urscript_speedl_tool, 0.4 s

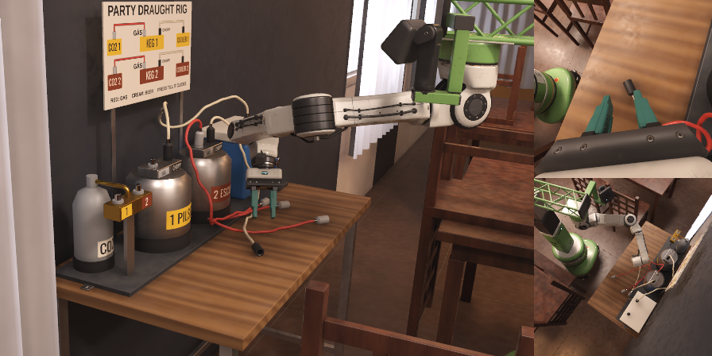R 26 595 1608, 5 85 -53, -100 1 -9, 38. Camera 696, 2 29 96, 100 -6 0

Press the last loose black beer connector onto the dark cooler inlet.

speedl(in_tool([-0.025, 0.049, 0.086, 0.28, -0.01, -0.47]), a=5)
rq_move(151)
